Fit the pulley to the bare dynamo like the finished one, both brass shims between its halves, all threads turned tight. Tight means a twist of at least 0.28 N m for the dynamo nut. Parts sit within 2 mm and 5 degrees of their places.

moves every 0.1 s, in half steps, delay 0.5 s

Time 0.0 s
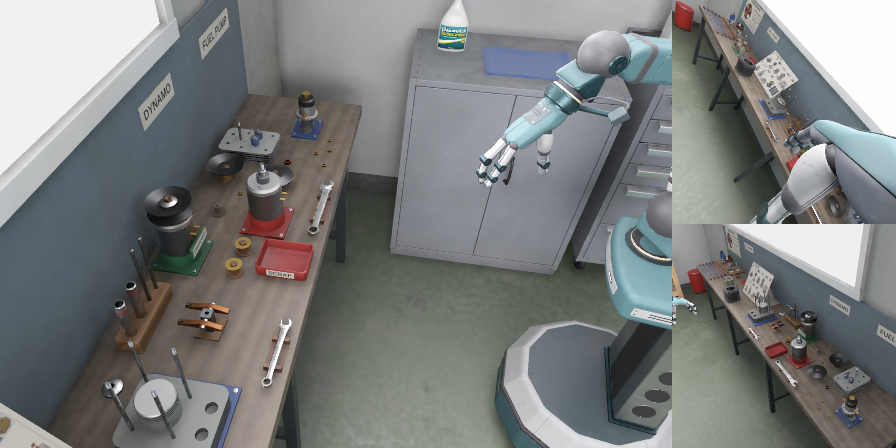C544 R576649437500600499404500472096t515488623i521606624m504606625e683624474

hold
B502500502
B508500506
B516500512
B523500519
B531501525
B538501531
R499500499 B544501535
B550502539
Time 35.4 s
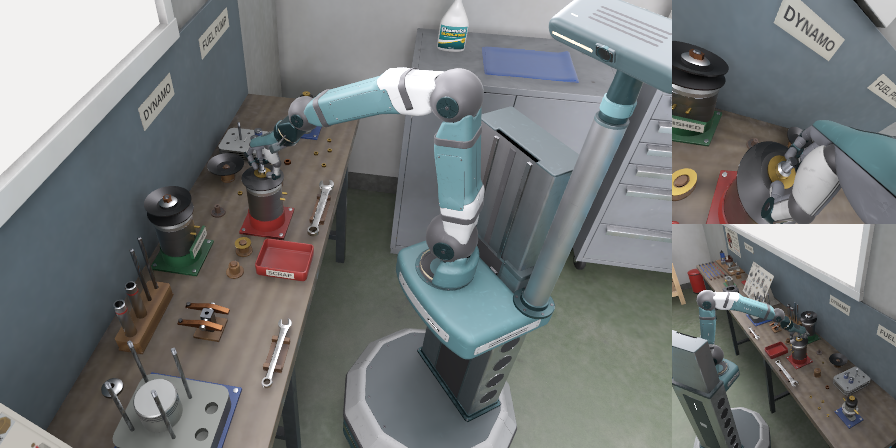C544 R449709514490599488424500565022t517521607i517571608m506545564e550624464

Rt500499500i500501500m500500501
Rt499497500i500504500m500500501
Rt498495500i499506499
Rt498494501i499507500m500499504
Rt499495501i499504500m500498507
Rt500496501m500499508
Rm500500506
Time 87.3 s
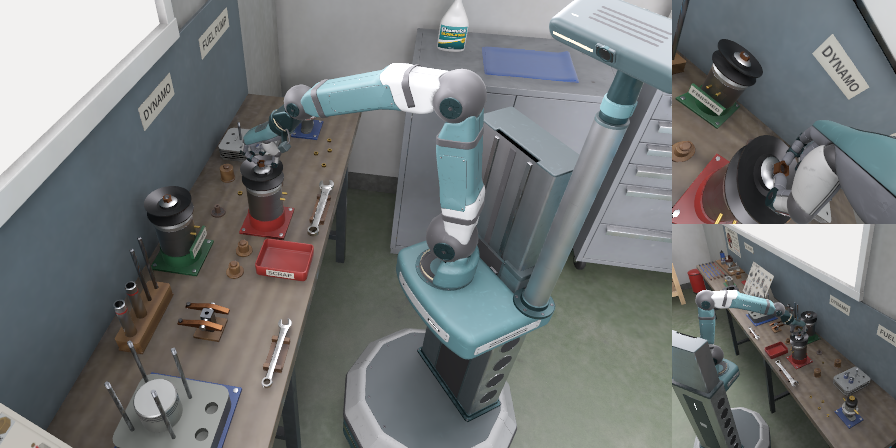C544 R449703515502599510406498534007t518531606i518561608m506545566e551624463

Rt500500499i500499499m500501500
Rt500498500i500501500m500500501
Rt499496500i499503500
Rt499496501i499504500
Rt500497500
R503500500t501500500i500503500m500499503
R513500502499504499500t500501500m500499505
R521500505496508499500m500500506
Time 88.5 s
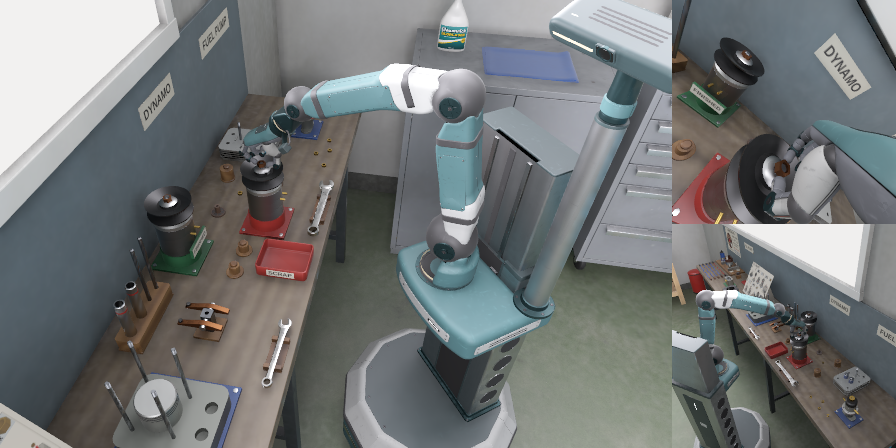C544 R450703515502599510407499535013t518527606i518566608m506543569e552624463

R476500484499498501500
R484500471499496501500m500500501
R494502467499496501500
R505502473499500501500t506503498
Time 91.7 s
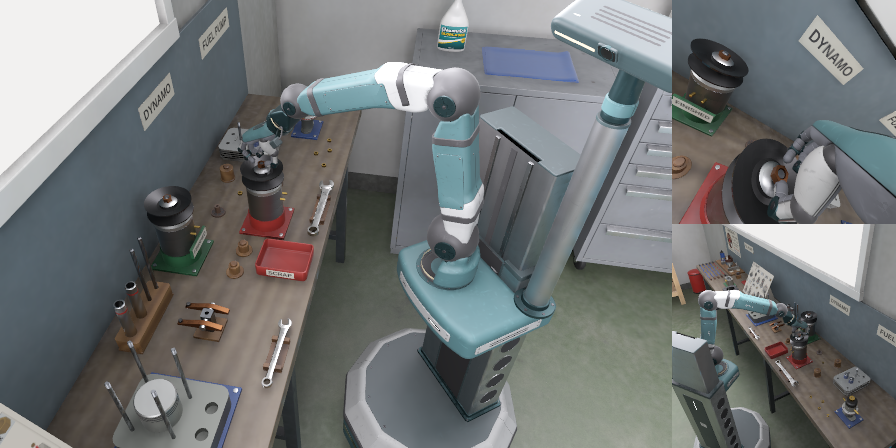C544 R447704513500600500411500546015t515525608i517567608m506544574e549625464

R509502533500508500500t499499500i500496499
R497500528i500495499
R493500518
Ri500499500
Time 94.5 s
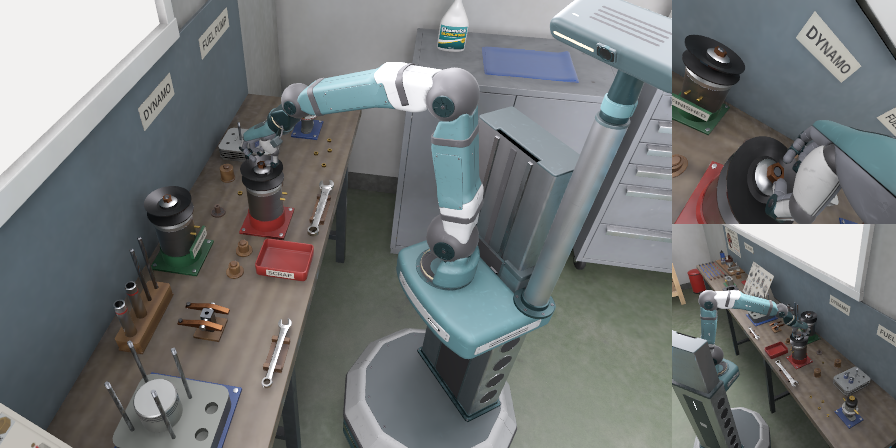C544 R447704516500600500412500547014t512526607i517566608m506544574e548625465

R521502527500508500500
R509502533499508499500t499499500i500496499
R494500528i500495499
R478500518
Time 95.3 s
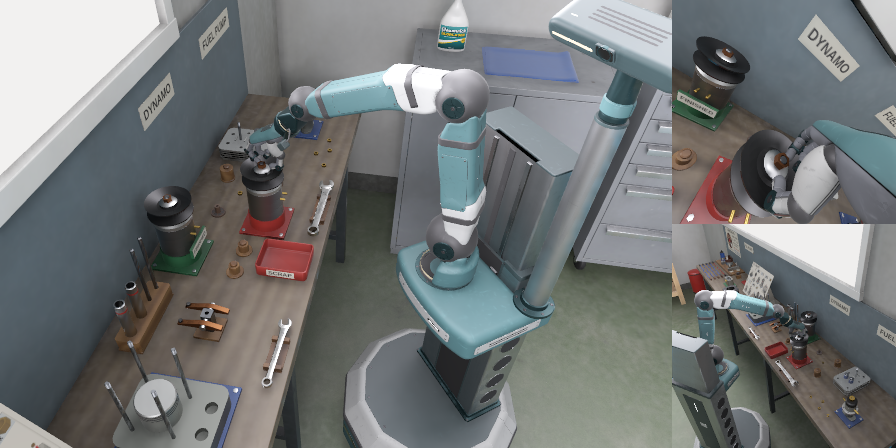C544 R451704516500600500413500550013t517527606i517567608m506544574e551624464

R502502473500496500500
R520502486t503503498
R531498498500502500500t500501500
R527498513500506500500t499500500
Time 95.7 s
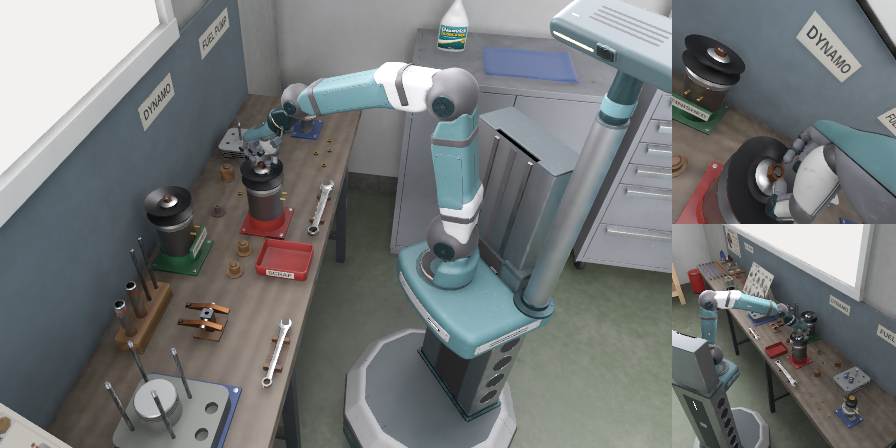C544 R447704514501600500411501547015t512525608i517566608m506544574e548625465

R519502529500508500500
R509502536500508500500i500496499
R494500528i500495499
R478502515
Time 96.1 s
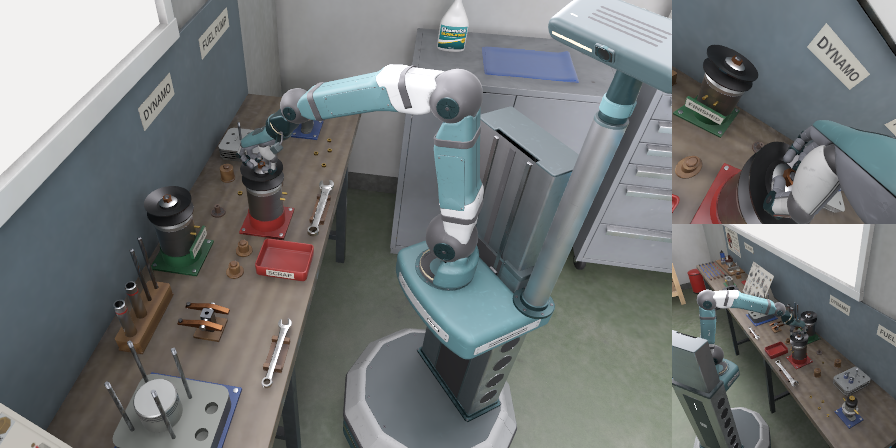C544 R449704511500600500411500545012t518528606i517567608m506544574e552624463

R472502502500498500500i500499500
R476500487500494500500i500501500
R481498474500492500500i500501500
R489500469500494500500t505502499
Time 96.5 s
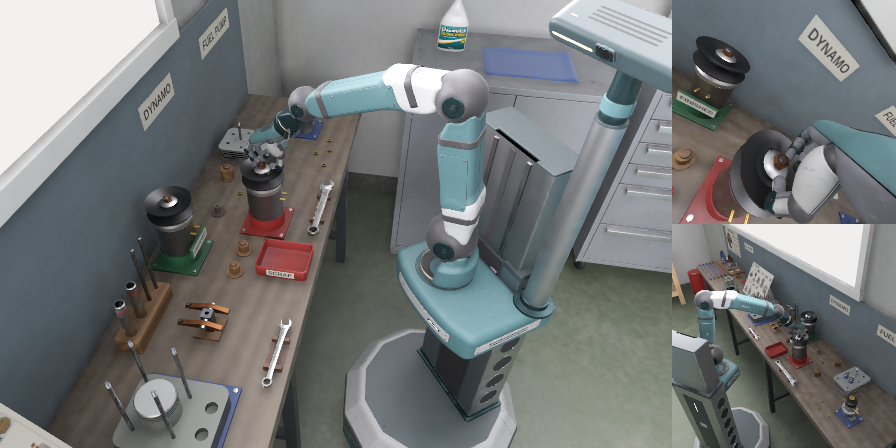C544 R451704516500600500413500549013t517527606i517567608m506544574e551624464

R502500473500496500500
R520500489500500500500t503502499
R530500499500502500500t500501500
R527500513500506500500t499500500
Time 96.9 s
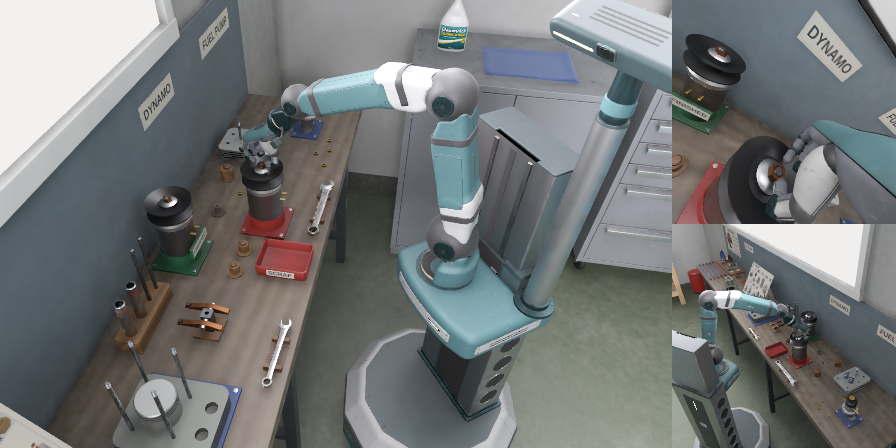C544 R447704515500600500412500547014t513526607i517566608m506544574e548625465

R519502526499508499500
R509502533499508499500i500496499
R495502530i500495499
R493502518500502500500
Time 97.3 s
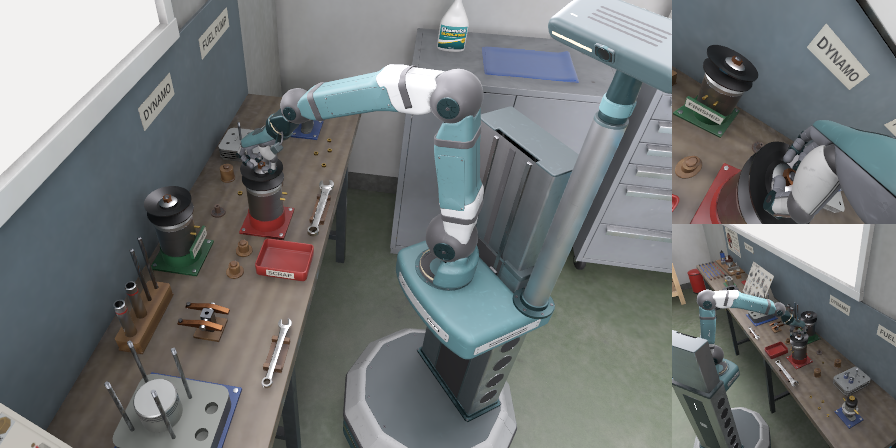C544 R449704511500600500411500545012t519528606i517567608m506544574e552624463

R497500508i500499500
Ri500501500
hold
R497500500
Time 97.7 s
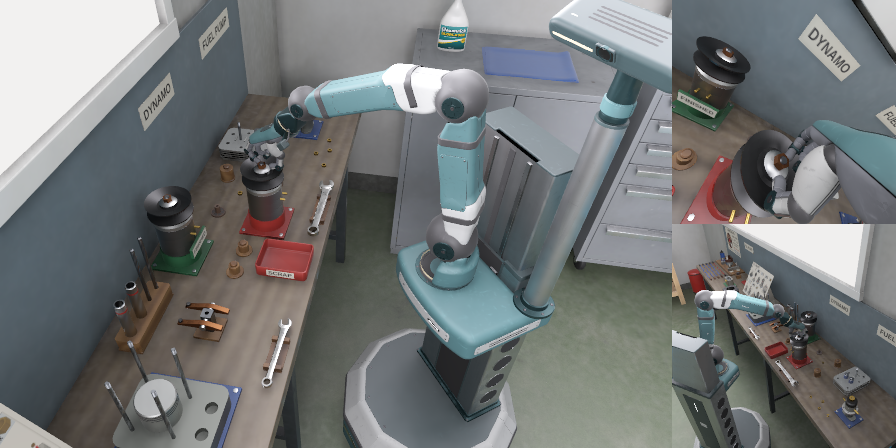C544 R451704517501600500413501550013t517527606i517567608m506544574e551624464

R487500498500498500500
R476500495500496500500
R475500485500494500500
R479500473501494501500
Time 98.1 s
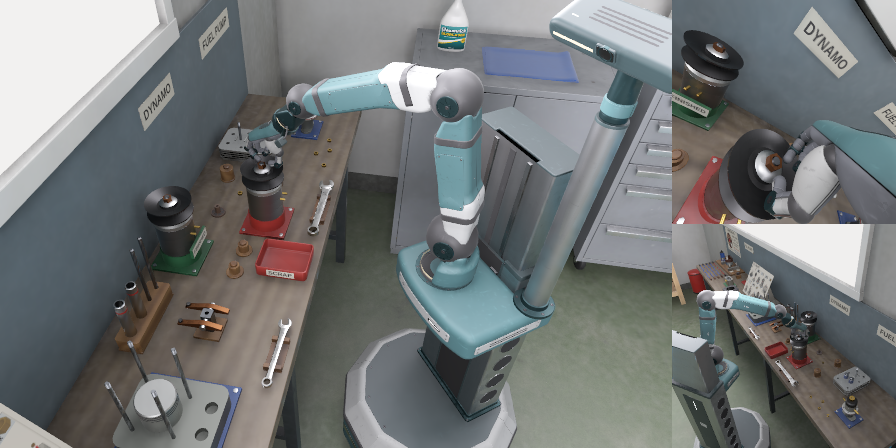C544 R451704518500600500413501550012t517528606i517566608m506544574e550624464

R491500467501494501500t505501499
R501502472500496500500
R517502489t504502499
R531498501500502500500t501501500
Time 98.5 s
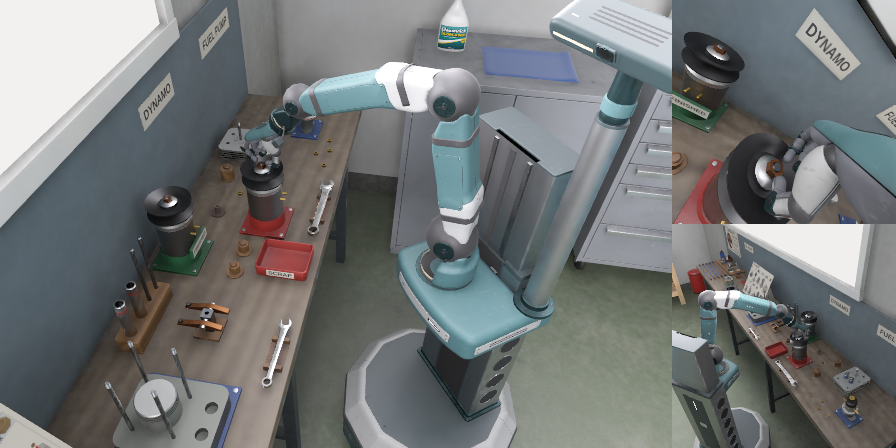C544 R448704517501600500412501548013t515527607i517567608m506544574e548625465

R528498515500506500500
R519502526499508499500t499500500
R509502533499508499500i500496499
R494502528i500495499
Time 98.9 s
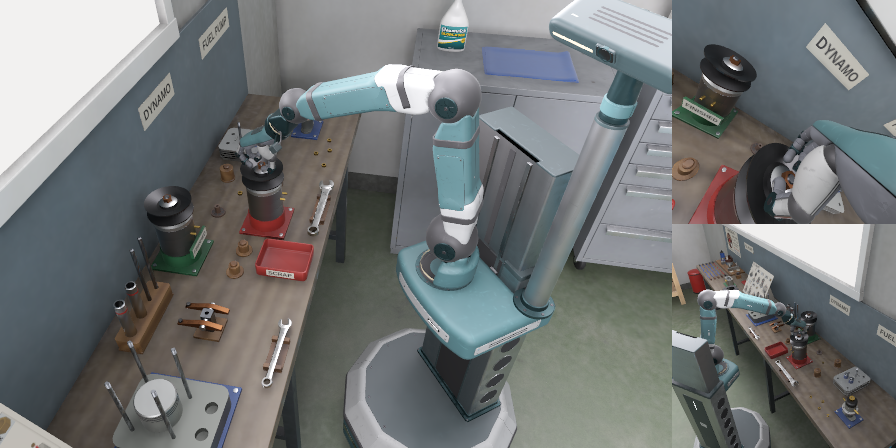C544 R447705511500600500411500545013t518527606i517567608m506544574e550624463

R478502518
R472500505501498501500i500499500
R475500485501494501500i500501500
R479500473500492500500
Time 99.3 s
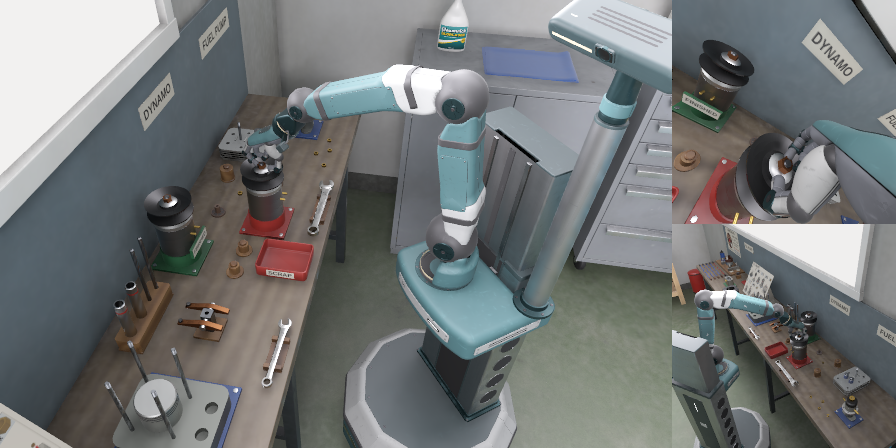C544 R452704514500600500413500548014t518528606i517569608m506544574e552624463

R489502469500494500500
R502502473t507503498
R517502486
R530500499500502500500
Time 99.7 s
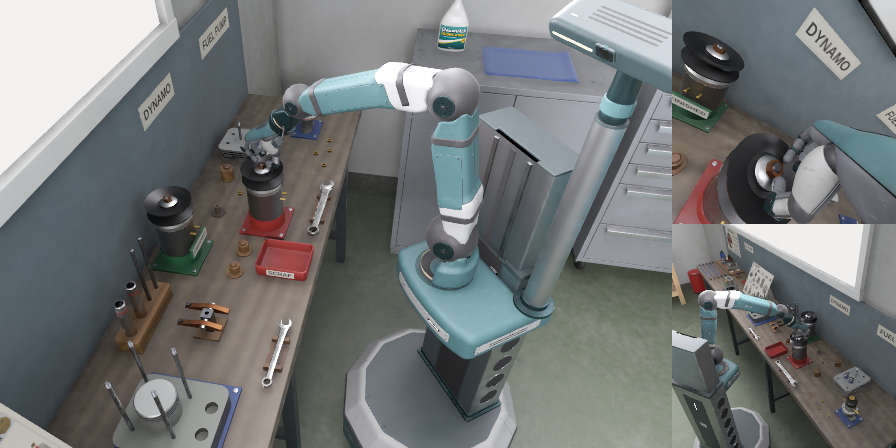C544 R448704517500600500413500548014t514526607i517566607m506544574e548625465

R527498516500506500500t499500500
R518502527499508499500i500499500
R509502533499508499500i500496500
R495502530t499499501i500496500
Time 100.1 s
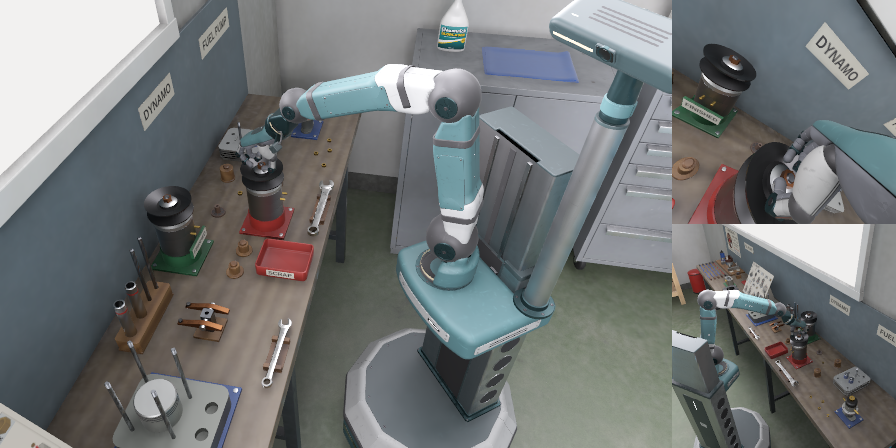C544 R447705511500600500411500545012t518528606i517567607m506544574e551624463

R480502517i500497500
R472500502500496500500
R475500485501494501500i500501500
R478502474501492501500i500501500
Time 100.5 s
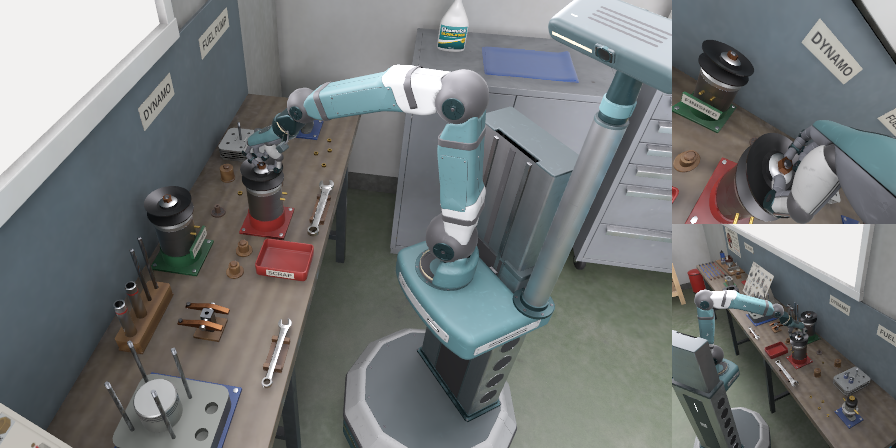C544 R451704514500600500413500549013t518528606i517569608m506544574e552624463

R489504469500494500500t506502499
R501504472500496500500t508503498
R516502485500500500500t509504498
R530500502500504500500t504502499
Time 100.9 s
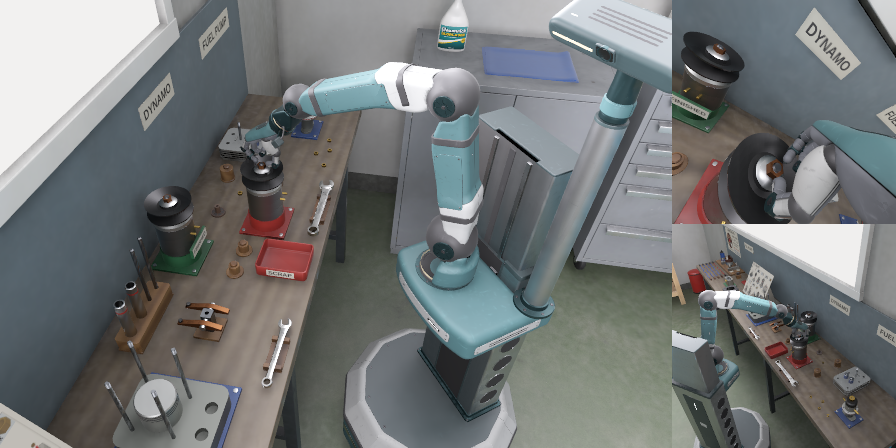C544 R448704517501600500412501548014t514526607i517565608m506544574e548625465

R527498516500506500500t501500500
R519502526500508500500t498499501
R509504533500508500500
R501502533500506500500i499495499
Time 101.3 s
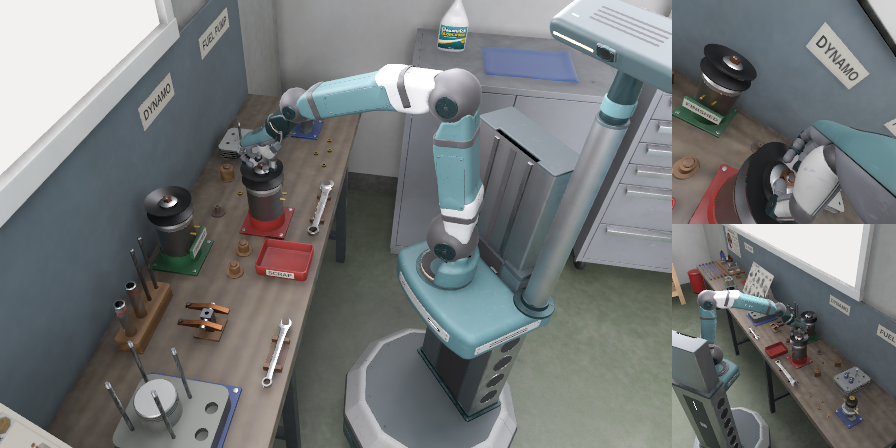C544 R447705511500600500410500545013t517527606i517566608m506544574e550624463

R494502520
Ri500499500
R499498501500500500500
Ri500501500
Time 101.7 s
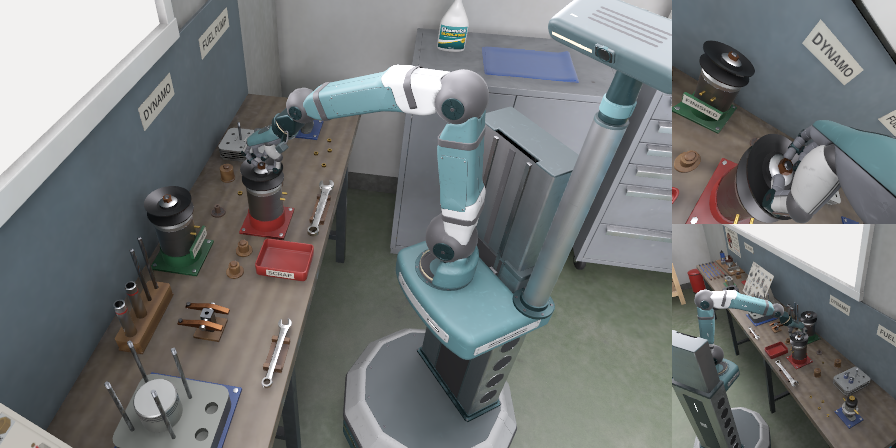C544 R451704514500600500413500549013t518528606i517569608m506544574e552624463

R500500500
R500500500
R487500498500498500500
R473500495500496500500
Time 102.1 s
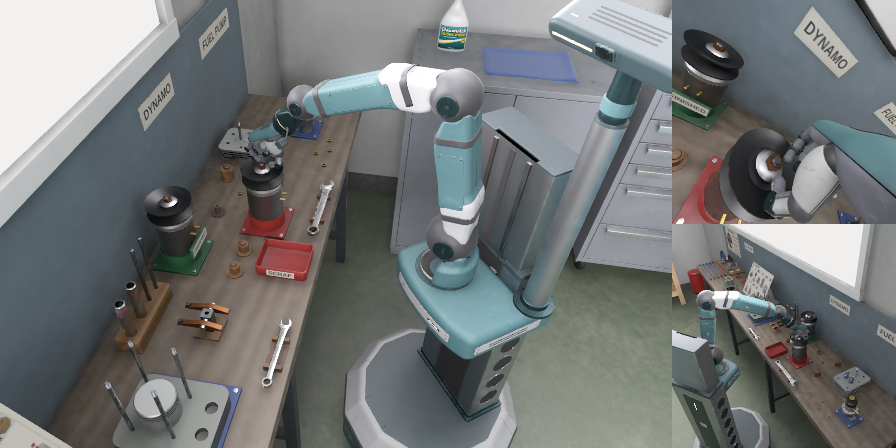C544 R451705518500600500414500550012t517527607i517566607m506544574e550624464

R473500484500494500500
R478502474500492500500t502501499
R488504470500494500500
R501504472500496500500t508503497
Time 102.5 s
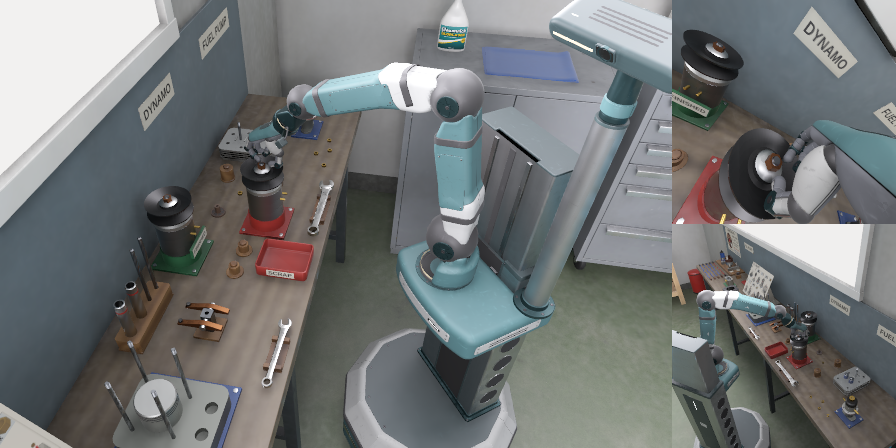C544 R450704518500600500413500550013t517527607i517567608m506544574e549625465

R516504485500500500500t508504497
R531500501500504500500t502501499
R529498516500506500500t499500501
R519502526500508500500
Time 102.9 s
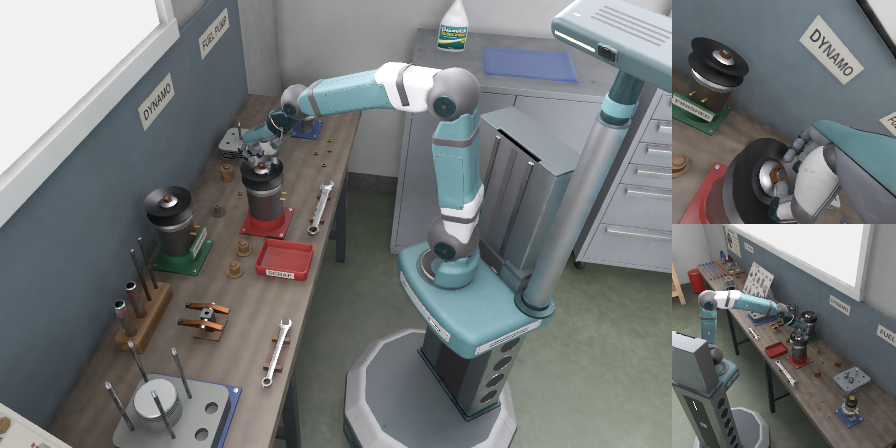C544 R447704514500600500411500546015t511525608i517567608m506544574e549625464

R508502534499508499500i500495500
R497502534499506499500i500494499
R480502519500502500500i500497500
R472500502501496501500i499500500
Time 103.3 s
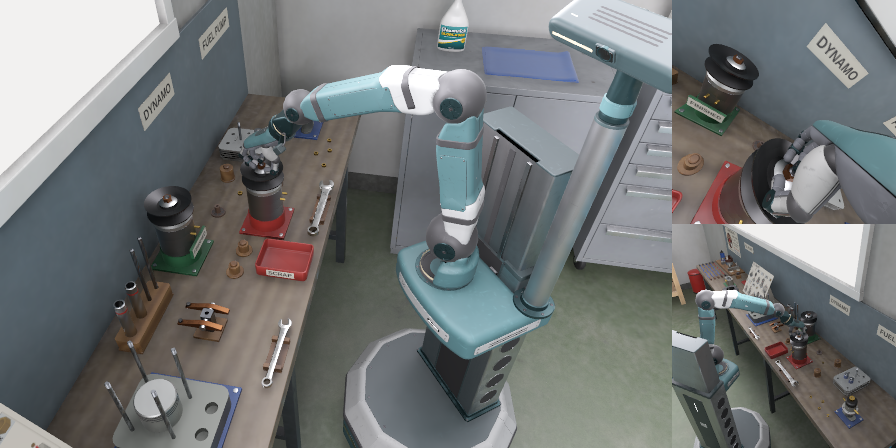C544 R450704511500600500411500546014t519528605i517570608m506544574e552624462

R475500485500494500500i500501500
R479502473500492500500
R489502469
R501504472500496500500t508503498
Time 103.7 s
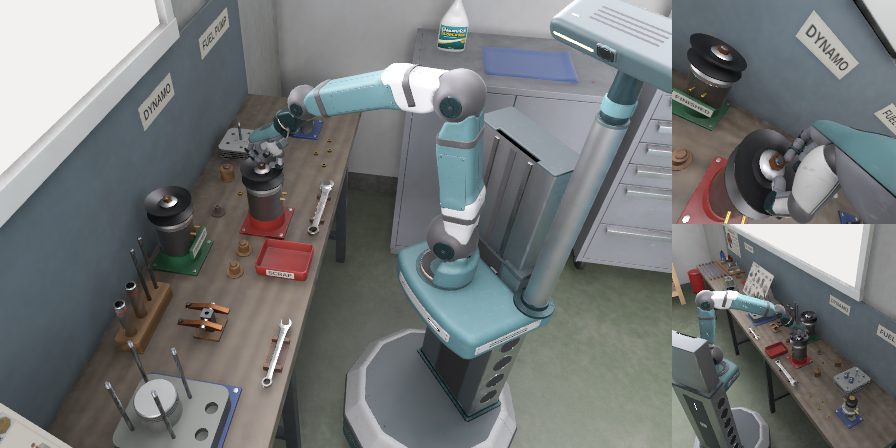C544 R450705517500600500413501550012t517527607i518566608m506544574e549625465

R513504485t508503497
R528500501500502500500t503501499
R529498516500506500500t501500500
R521502527500508500500t499499501
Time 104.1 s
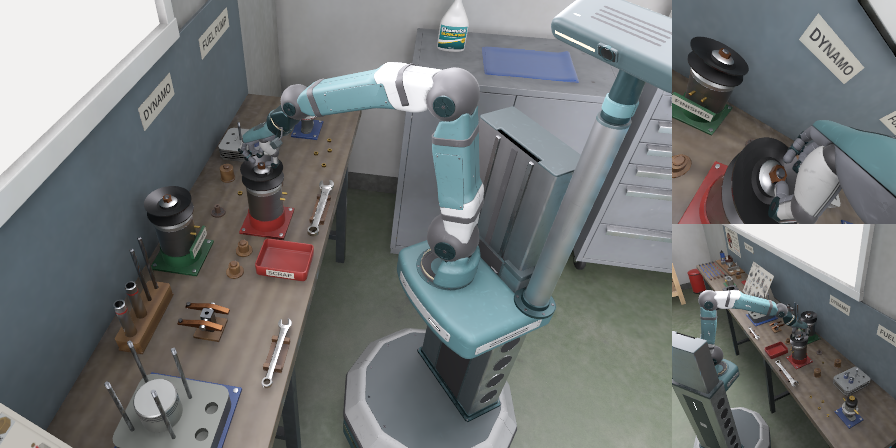C544 R447704514501600500411501546015t510525608i517566608m506544574e549625464

R509504533500508500500t498499501
R499502531500506500500i499495500
R494502520500504500500i500497500
Ri500499500
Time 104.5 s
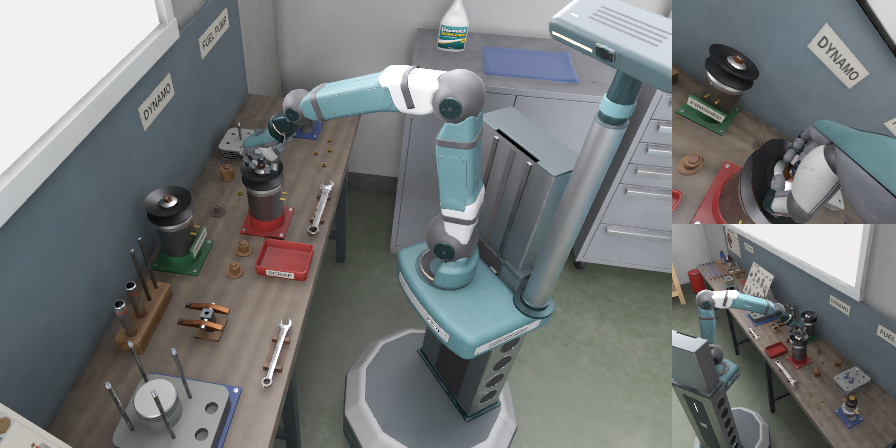C544 R450704511500600500411500546013t519528605i518569608m506544574e552624462

hold
R500498500i500501500
R499498501t499494500i499506500
R500488500i499507500
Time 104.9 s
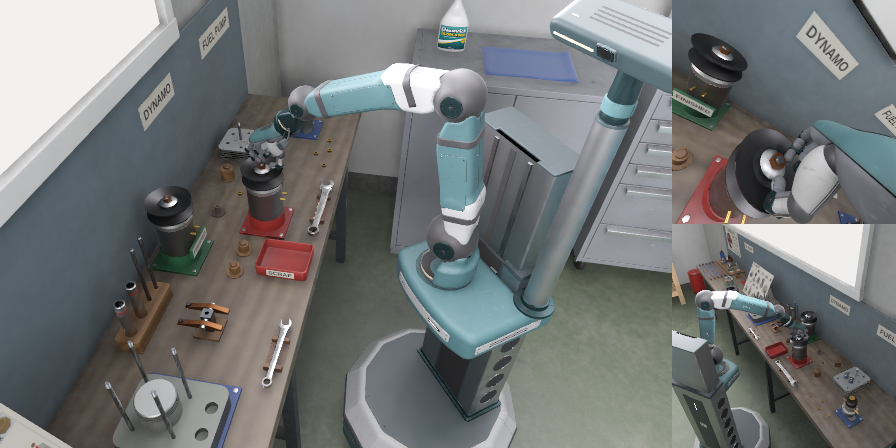C544 R451705517500600500413500550012t517527607i517566608m506544574e550624464

R500476500
R499464499
R500458500
R500460500
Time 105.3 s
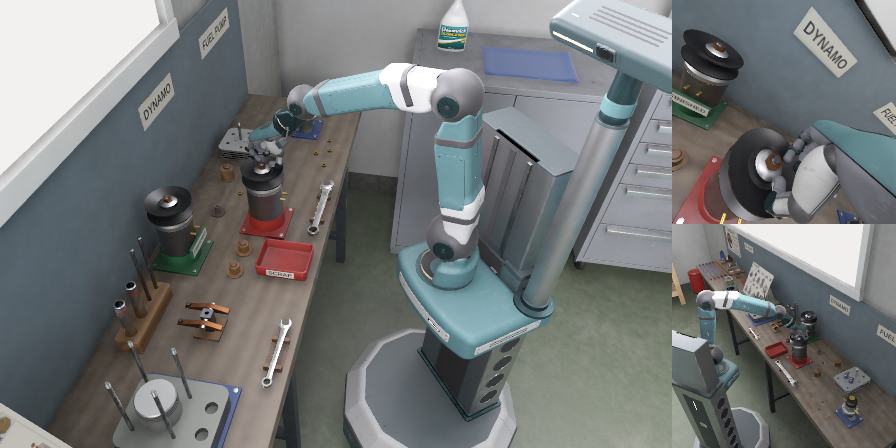C544 R451705518500600500414500550013t517527607i517566608m506544574e550624464

R500468500
R500482500
hold
hold
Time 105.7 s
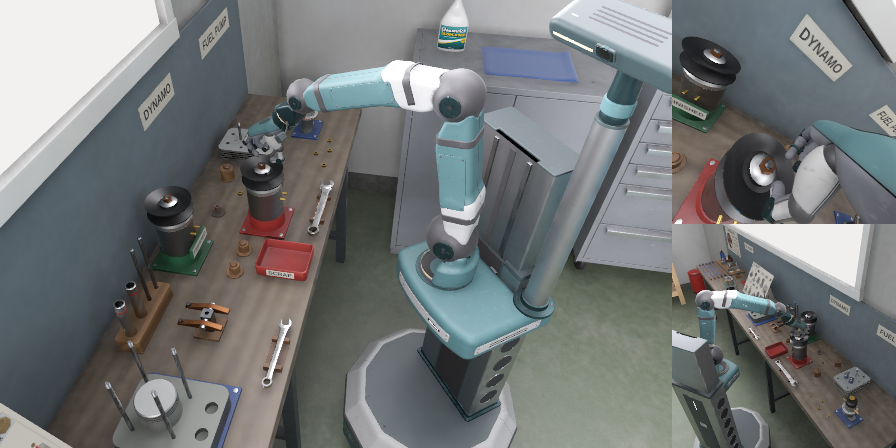C544 R451698518500600500414500550021t516522607i517573608m506544574e552624463

hold
B496500500
B484500500
B468500500
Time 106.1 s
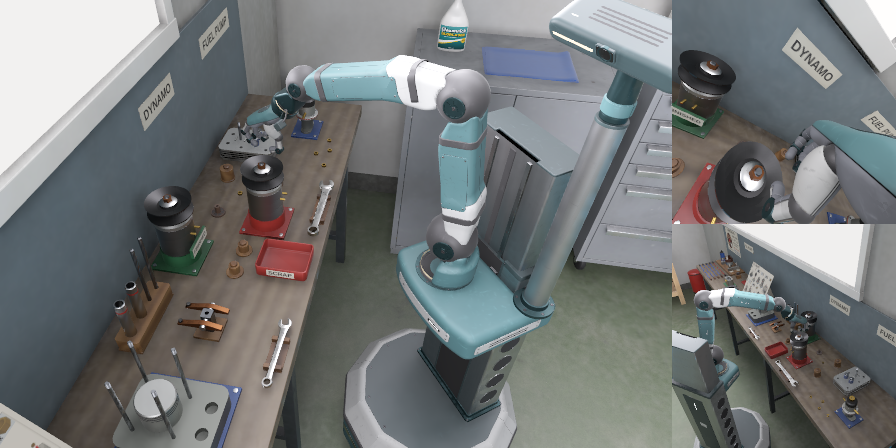C544 R451693518500600500414500550022t516522607i517573608m506544574e553624463

B456500500
R503498500 B451500499
B455500499
B467500500
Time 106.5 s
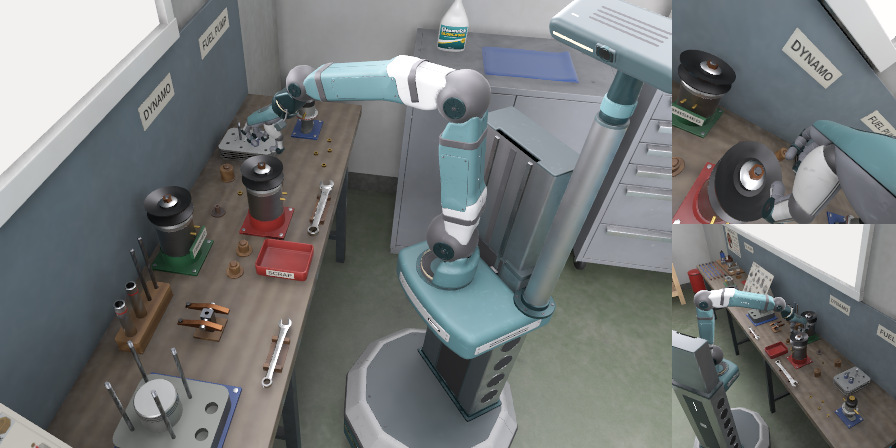C544 R453693519500600500414500550022t516522607i517573608m506544574e555624464

B484500500
hold
hold
hold
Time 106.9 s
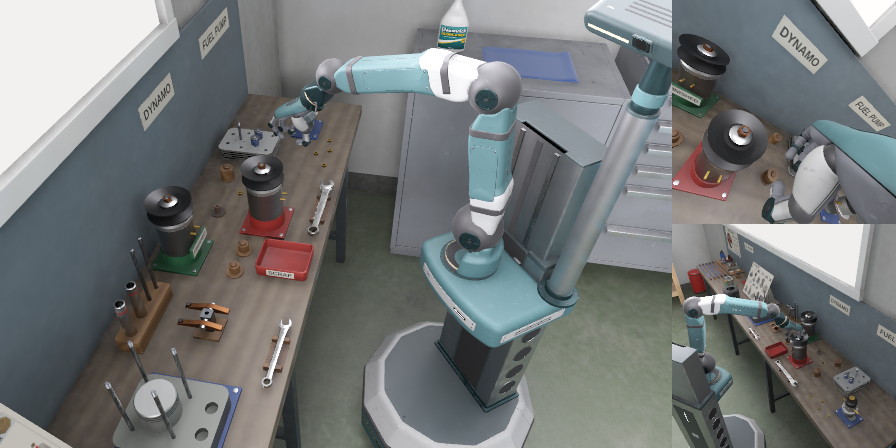C544 R471693528500600500414500550022t516522607i517573608m506544574e573624472

hold
hold
hold
Rt500499502i500502503m500500502
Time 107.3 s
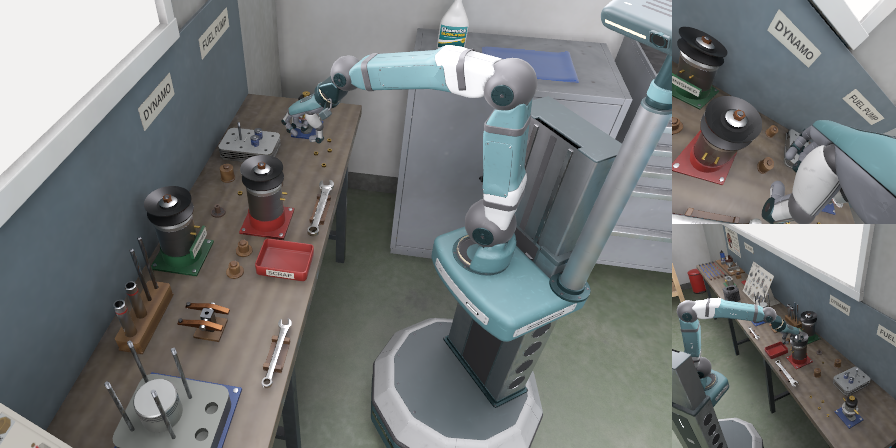C544 R475693529500600500414500550022t516522607i517573608m506544574e577624474

Rt501493510i500510512m499501515
Rt502481517i501522517m498519539
Rt498472514i503528512m498543547
Rt500475506i505517504m499553533
Rt499486500m500540512
Rt499493498i502504499m500523500
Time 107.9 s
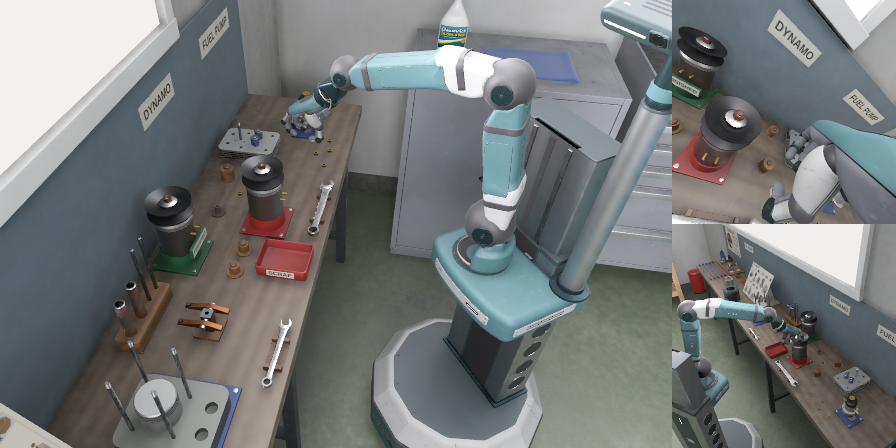C544 R475693529500600500414500550023t516521608i516574610m506544576e577624474

Rm500512499
hold
hold
hold
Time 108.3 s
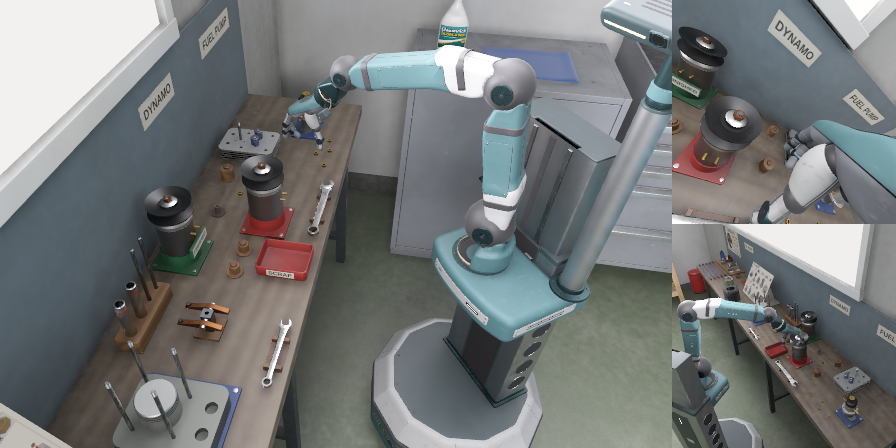C544 R475693529500600500414500550089t517492624i520602625m504589626e577624474

R510504499503500503500t500513502i500490502m500492500
R518512496503502506500t500518502i500483502m500487501
R523522495504502510500t500517501i500485501m500488500
R521534496507502513500t500512500i500489500m500488500
